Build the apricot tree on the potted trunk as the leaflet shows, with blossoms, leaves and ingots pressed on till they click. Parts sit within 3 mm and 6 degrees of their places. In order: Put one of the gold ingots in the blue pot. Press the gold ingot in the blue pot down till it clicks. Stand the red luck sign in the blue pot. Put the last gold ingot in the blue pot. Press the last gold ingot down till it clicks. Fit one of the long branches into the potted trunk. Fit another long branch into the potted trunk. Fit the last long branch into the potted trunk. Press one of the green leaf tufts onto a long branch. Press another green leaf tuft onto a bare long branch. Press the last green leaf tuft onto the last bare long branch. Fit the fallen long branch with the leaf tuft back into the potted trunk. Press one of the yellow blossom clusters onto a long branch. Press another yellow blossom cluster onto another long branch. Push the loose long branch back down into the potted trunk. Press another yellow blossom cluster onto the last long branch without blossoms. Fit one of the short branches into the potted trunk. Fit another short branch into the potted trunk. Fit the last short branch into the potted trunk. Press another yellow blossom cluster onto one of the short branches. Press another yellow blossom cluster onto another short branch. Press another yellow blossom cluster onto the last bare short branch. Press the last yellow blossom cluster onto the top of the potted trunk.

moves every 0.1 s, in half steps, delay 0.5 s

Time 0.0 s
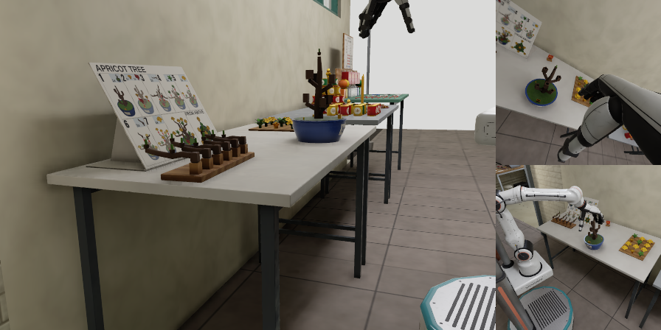C511 R618460627499600501419499558136t521485675i530648677m506649678r482650673l460647646e696392521

hold
Ri499500500m500497500
Ri497500500m500473498r500485502l500497502
Ri494500500m501438479r501441491l502469509
Ri493500499m502424446r502416458l509424494
Rm503445439r503430425l510414454
Rm502477457r501469434l506446436
R500500500m501495484r501495466l501486452
Rm500499491r501500492l500501479
Ri500501500m500500494r501500497l501502491
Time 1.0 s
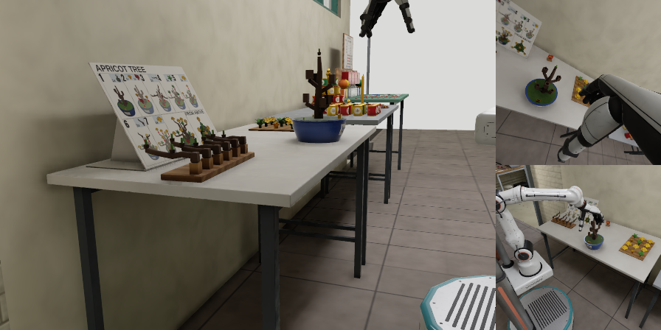C511 R618460627499600501419499558118t521485675i525648677m506600666r483607670l462626654e696392521

R494500505501500499500t500506501i500496500m500500495l501501495
R485500516504498496500t500511501i500490500r500500499
R473510535510496493500t500513501i500488500
R459522556515496489500t500513500i500489499
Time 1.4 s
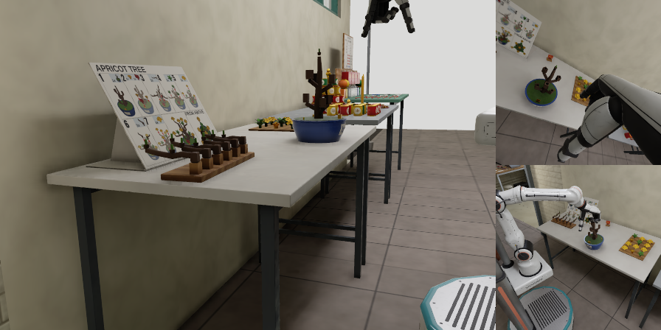C511 R618460627499600501419499558097t521484675i522643678m509562612r485557596l469555591e696392521

R454536568518496487500t500512500i500488500
R453548577523494487500t499512500i499488500
R456556580526494487500t500513500i500487500
R455562578528494486500t500512500i500488500
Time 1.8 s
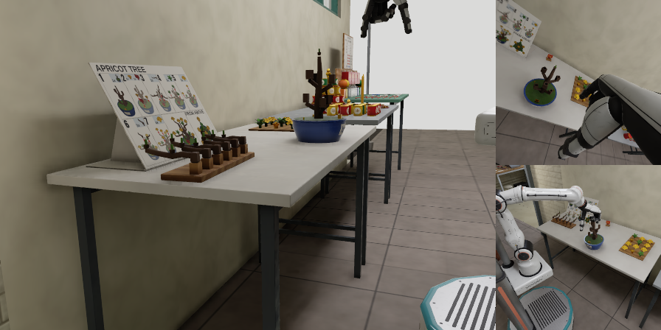C511 R615460630502600503418499558084t522493676i522635678m509562605r486557594l469556585e694391525

R454562574528492486500t500511500i500488500
R452560573530492486500t500510500i500490500
R453560577530492486500t500510500i500495500
R462558580529492487500t500499500i500499500
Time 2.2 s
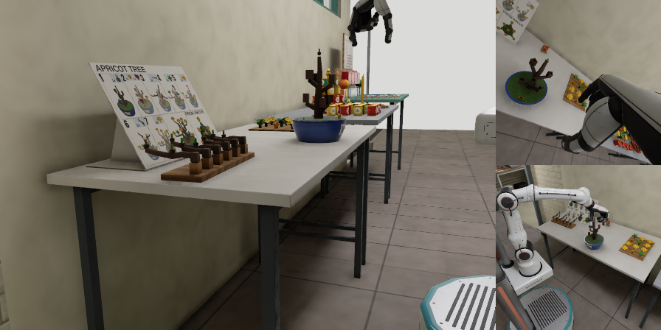C511 R606469647512598517416501555061t521508677i521620678m509562605r486557594l469556585e685392540

R469560582526492490500t501509499i501488498m500500498r500501498l501500498
R473562581525494491500t500501500i500498500m500500501r500501500l501500500
R473566581523494493500t500505500m500500501
R469570579520494493500t500511499i500493499m500500499r500500499l500500499
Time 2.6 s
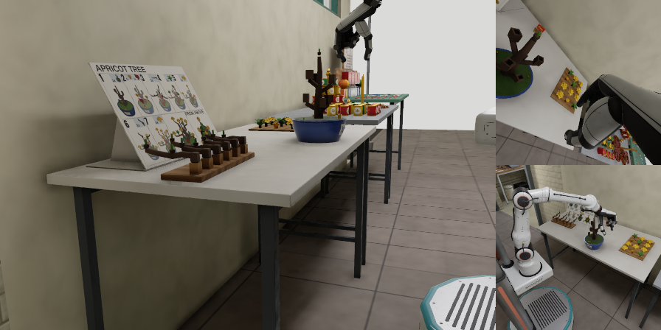C511 R596483665522591536414501551040t521522677i522606678m509562605r486557594l469556585e673396553

R469570576520494493500t500502500i499502500m500501500r500499500l500499500
R468572575522494494500
R465574569522494494500i499506501m500500501r500500501l500500501
R461576567520494493500
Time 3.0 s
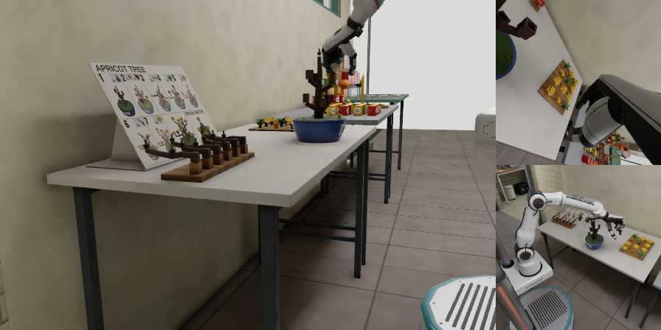C511 R589496684528581551412501547032t522528676i522600677m509562605r486557593l470556584e661404567

R457576557520494493500
R456576547522492494500
R463562531520492495500
R472542514516496497500
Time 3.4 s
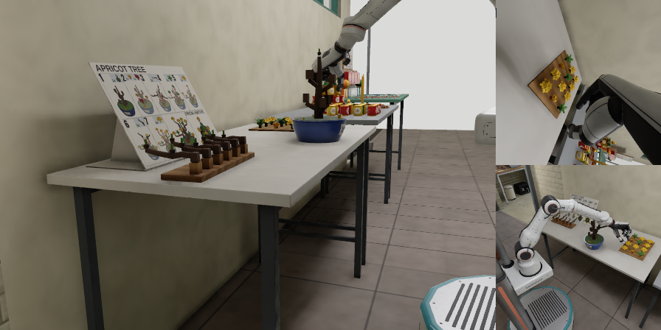C511 R581513701531572561411501545030t522531676i522603678m509562605r486556593l470555584e650418581

R484516503510496499500
R494504500
hold
hold
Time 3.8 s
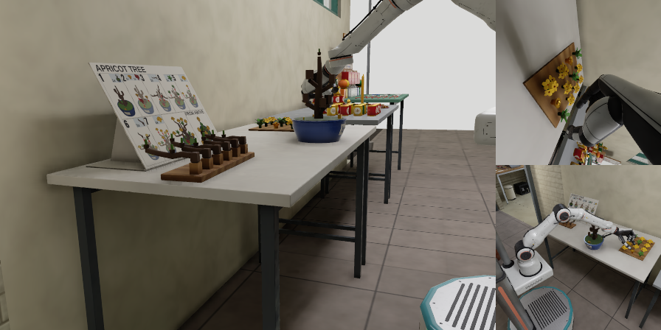C511 R573530713533562571409501541031t521530676i521603678m509562605r486557594l469555585e641435589

hold
hold
R501496499
R503494500
